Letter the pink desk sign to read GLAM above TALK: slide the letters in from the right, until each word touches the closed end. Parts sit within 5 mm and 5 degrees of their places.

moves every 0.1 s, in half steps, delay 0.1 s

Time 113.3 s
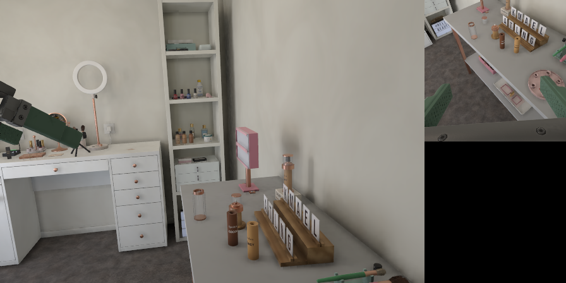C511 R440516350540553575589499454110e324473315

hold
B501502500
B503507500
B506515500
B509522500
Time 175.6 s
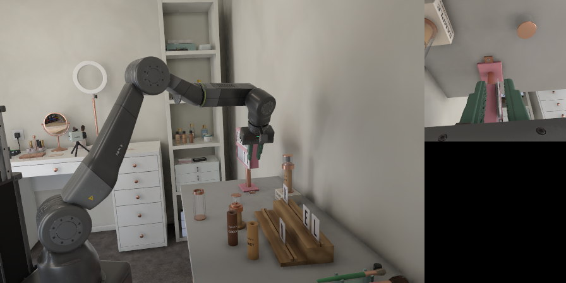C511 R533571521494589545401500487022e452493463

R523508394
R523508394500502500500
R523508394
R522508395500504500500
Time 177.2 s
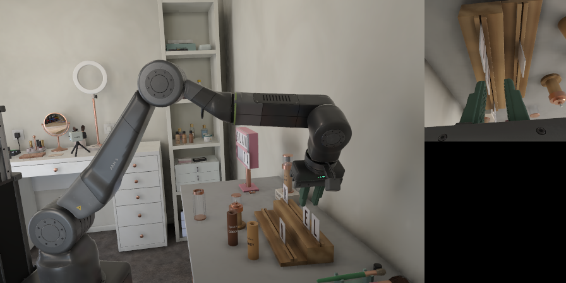C511 R555580432497589546400500493022e470501427

R517516450
R511512475
R504504491
hold
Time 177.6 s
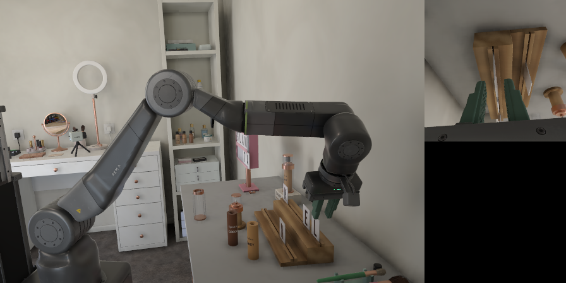C511 R558582424497589546400500493022e473504423

hold
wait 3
R499500503
hold
hold
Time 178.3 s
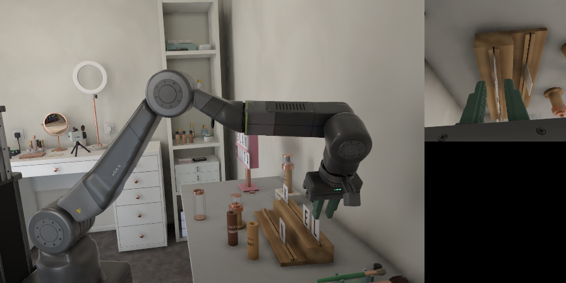C511 R558583425497589545400500493022e473504423

hold
R496508505
R497518511
R497528515
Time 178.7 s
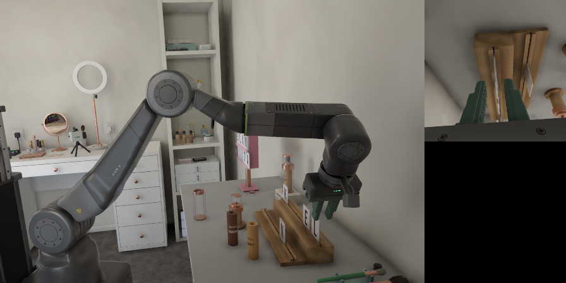C511 R558585426497589545400500493022e474505424

R498532517
R497528515
R497518511499502498500
R496508505
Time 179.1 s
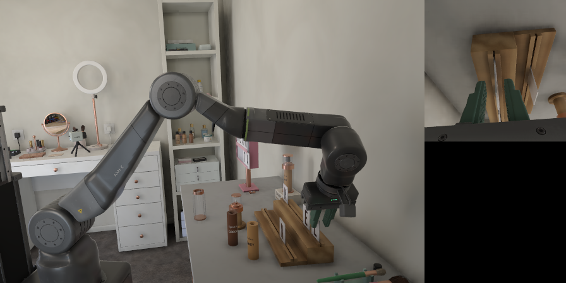C511 R558591429497589545400500494022e475505425

R498500501
hold
R498498501500500500478
R498498501
hold
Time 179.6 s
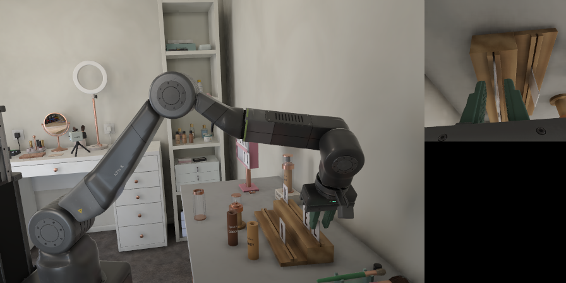C511 R558591429498589545400500494020e474505425

hold
hold
hold
R497496499
R497480499
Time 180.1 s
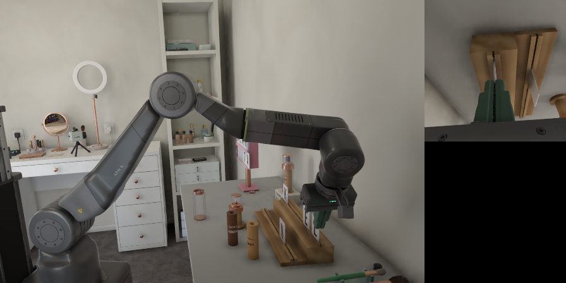C511 R558591429498589545400500494001e474505425

R500458500
R500432500
R498416504
R492410521
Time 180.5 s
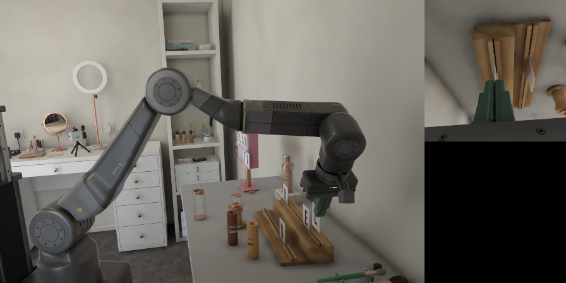C511 R558578429498589545400500494001e471502426

R485420546
R477452576
R473484597
R470500608501498502500
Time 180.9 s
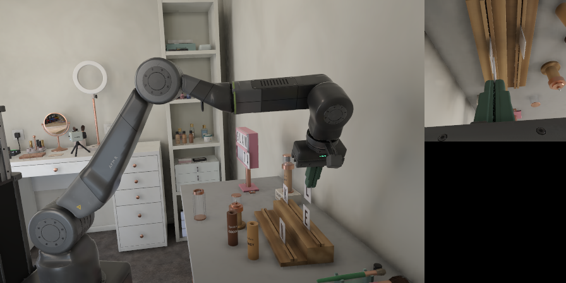C511 R554567444498589545400500494001e465496432

R470500608
R470500608500498500500
R469498606500496500500
R469500606502496499500
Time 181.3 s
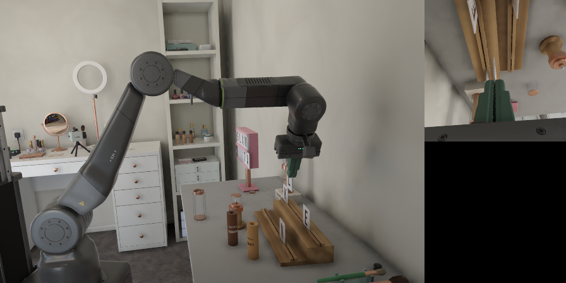C511 R548568467496589545400500492001e459493442

R469500606502496499500
R469498606
R469498606500496500500
R469500606500496500500
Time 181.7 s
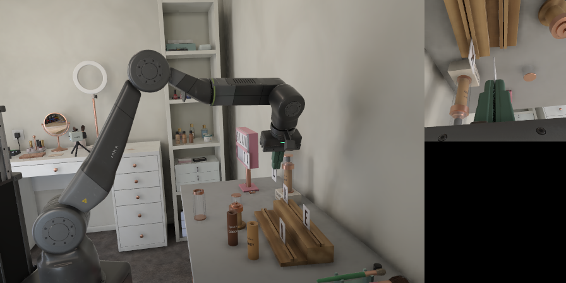C511 R542568490495589545401500489001e455491451

R469500606500496500500
R471500605
R470500603502498499500
R472506598502498499500
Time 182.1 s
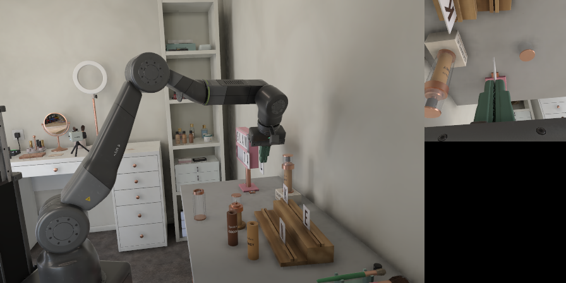C511 R536568513494589545401500487001e452492460

R473514588
R479518563
R483516538
R490510515
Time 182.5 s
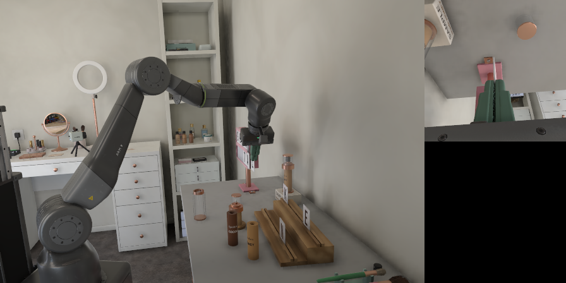C511 R531572528494589545401500487001e452494467

R496502505
hold
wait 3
R498498497
R497496495
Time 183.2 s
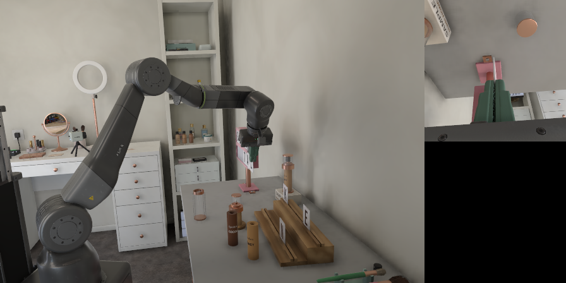C511 R531573529494589545401500487001e452494467

hold
hold
hold
R497498506
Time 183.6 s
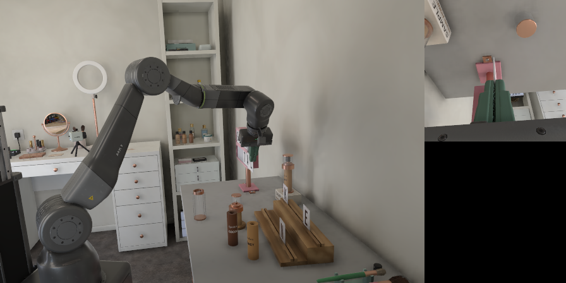C511 R531572528494589545401500487001e451494467

R497498515
R495498524
R495498526
R494498529
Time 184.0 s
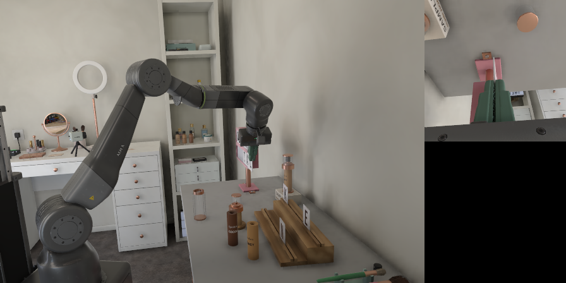C511 R530572533494589545401500487001e452495469

R495498531
R494498529
R493498527
R494498522
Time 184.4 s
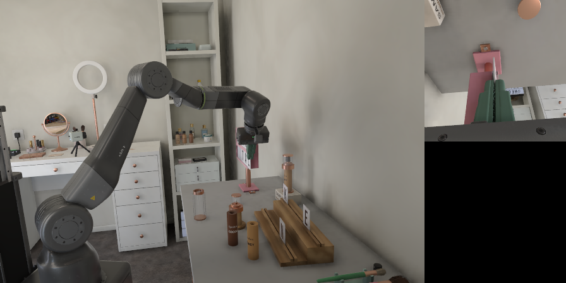C511 R529573540494589545401500487001e452496472

R496498516
hold
hold
hold
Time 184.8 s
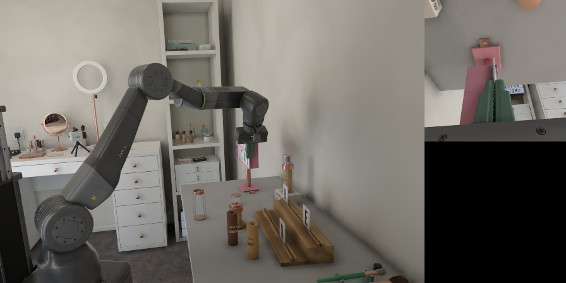C511 R529573542494589545401500487001e452497473

R499498498500500500521
hold
hold
hold
hold
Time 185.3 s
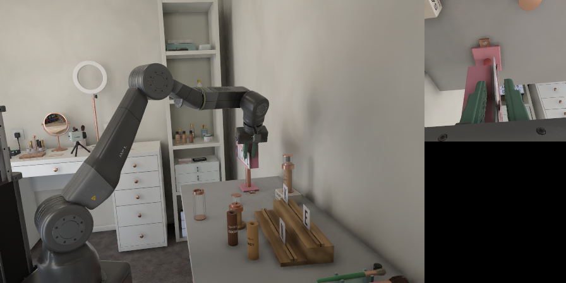C511 R529573542494589545401500487022e452497473

hold
R498494489
R501490474
R508490451
R519492426
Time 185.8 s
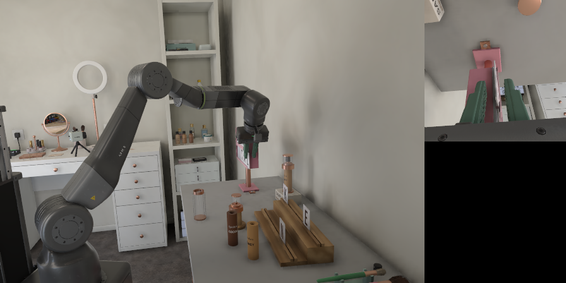C511 R530572537494589545401500487022e452496471

R532500412
R541512409500502500500
R546520408500504500500
R548520407500506500500
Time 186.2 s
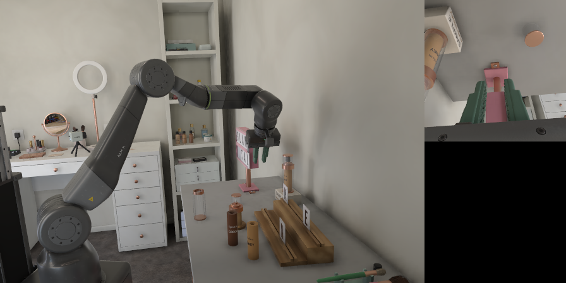C511 R539574518495589545401500488022e456496463

R547520405500506500500
R543518403500506500500
R540518407500506500500
R537520413
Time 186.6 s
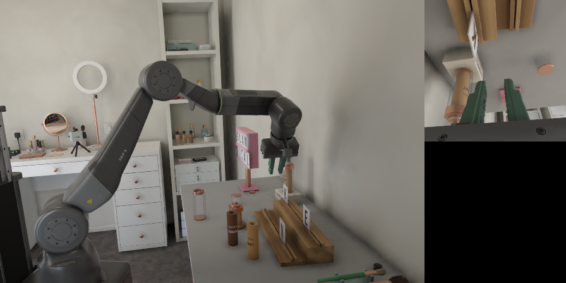C511 R549578497497589546400500493022e463498455

R531520431499502498500
R521516453
R511512475
hold
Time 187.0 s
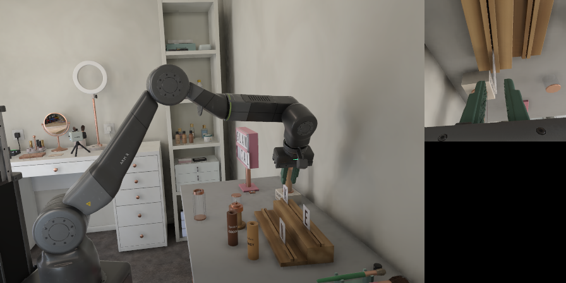C511 R554582487497589545400500493022e467500451

hold
hold
hold
R498508504
R496518509
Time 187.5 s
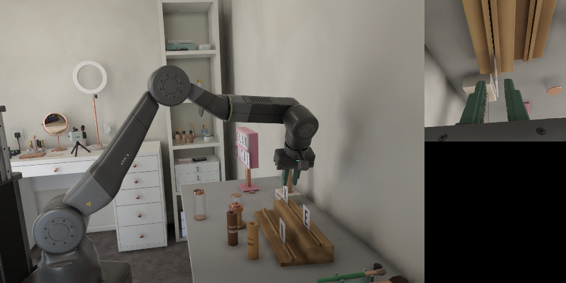C511 R554583487498589545400501494022e467501451

R496528514
R497530515
R496528514
R497520511
